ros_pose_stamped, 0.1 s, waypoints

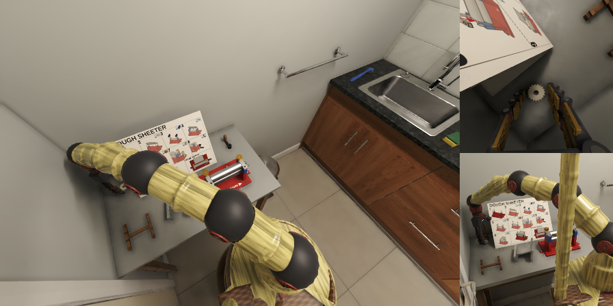R 574 565 890, -3 -6 -100, -91 42 0, 52. Base. Camera 47 178 1732, 54 -18 -82, -31 -95 1
pose: {position: {x: 0.5736, y: 0.5648, z: 0.8899}, orientation: {x: 0.540, y: -0.841, z: 0.020, w: 0.029}}
gripper: {position: 0.0519}
base: {forward: 0.0000, left: 0.0000, turn_left: 0.000}

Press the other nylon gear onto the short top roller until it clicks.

pose: {position: {x: 0.5745, y: 0.5652, z: 0.8838}, orientation: {x: 0.540, y: -0.841, z: 0.019, w: 0.025}}
